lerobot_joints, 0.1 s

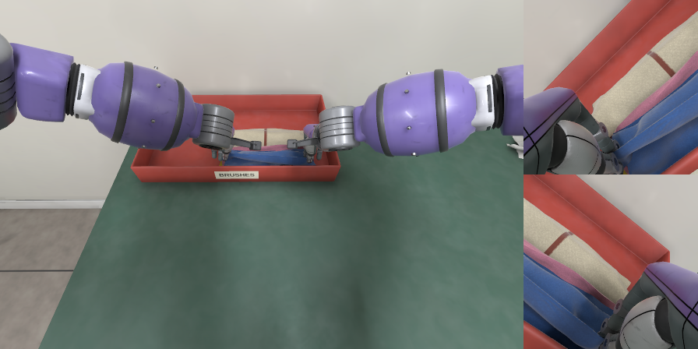R joints 112 34 -123 100 40 -52 92, 546 -129 69, -2 -4 -100, 100 1 -2, 0, tips 13 43 125, 21 48 125, 8 51 126, -13 47 122. L joints 113 25 -125 96 44 -59 93, 549 102 69, -2 15 -99, -100 -1 2, 0, tips 16 -47 124, 23 -54 127, 5 -42 123, -13 -47 122. Torso joints 470. Base. Head 0 54. Camera 141 0 548, 59 0 -81, 0 -100 0
{"right_j1.pos": 111.8, "right_j2.pos": 34.2, "right_j3.pos": -123.5, "right_j4.pos": 99.6, "right_j5.pos": 40.1, "right_j6.pos": -52.3, "right_j7.pos": 92.3, "right_grip.pos": 0, "right_thumb_x.pos": 13.4, "right_thumb_y.pos": 43.0, "right_thumb_z.pos": 124.7, "right_index_x.pos": 21.5, "right_index_y.pos": 47.8, "right_index_z.pos": 124.8, "right_middle_x.pos": 8.3, "right_middle_y.pos": 50.8, "right_middle_z.pos": 126.0, "right_ring_x.pos": -12.8, "right_ring_y.pos": 47.4, "right_ring_z.pos": 121.9, "left_j1.pos": 113.2, "left_j2.pos": 24.7, "left_j3.pos": -125.5, "left_j4.pos": 96.0, "left_j5.pos": 44.2, "left_j6.pos": -59.3, "left_j7.pos": 93.2, "left_grip.pos": 0, "left_thumb_x.pos": 16.2, "left_thumb_y.pos": -47.4, "left_thumb_z.pos": 124.2, "left_index_x.pos": 23.0, "left_index_y.pos": -54.0, "left_index_z.pos": 126.8, "left_middle_x.pos": 4.8, "left_middle_y.pos": -42.3, "left_middle_z.pos": 123.3, "left_ring_x.pos": -12.7, "left_ring_y.pos": -47.4, "left_ring_z.pos": 122.0, "t1.pos": 469.6, "forward.pos": 0.0, "left.pos": 0.0, "turn_left.pos": 0.0, "pan.pos": 0.0, "tilt.pos": 54.1}

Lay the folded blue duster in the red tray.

{"right_j1.pos": 111.9, "right_j2.pos": 34.7, "right_j3.pos": -123.2, "right_j4.pos": 100.8, "right_j5.pos": 38.5, "right_j6.pos": -53.1, "right_j7.pos": 93.3, "right_grip.pos": 0, "right_thumb_x.pos": 20.7, "right_thumb_y.pos": 82.6, "right_thumb_z.pos": 101.8, "right_index_x.pos": 18.0, "right_index_y.pos": 25.0, "right_index_z.pos": 112.5, "right_middle_x.pos": 4.6, "right_middle_y.pos": 37.8, "right_middle_z.pos": 118.9, "right_ring_x.pos": -12.7, "right_ring_y.pos": 47.3, "right_ring_z.pos": 121.9, "left_j1.pos": 113.5, "left_j2.pos": 25.9, "left_j3.pos": -125.2, "left_j4.pos": 97.6, "left_j5.pos": 42.6, "left_j6.pos": -59.3, "left_j7.pos": 94.4, "left_grip.pos": 0, "left_thumb_x.pos": 20.4, "left_thumb_y.pos": -83.9, "left_thumb_z.pos": 102.6, "left_index_x.pos": 17.7, "left_index_y.pos": -24.7, "left_index_z.pos": 112.6, "left_middle_x.pos": 5.5, "left_middle_y.pos": -34.9, "left_middle_z.pos": 118.4, "left_ring_x.pos": -12.7, "left_ring_y.pos": -47.3, "left_ring_z.pos": 122.0, "t1.pos": 469.7, "forward.pos": 0.0, "left.pos": 0.0, "turn_left.pos": 0.0, "pan.pos": -0.1, "tilt.pos": 54.1}
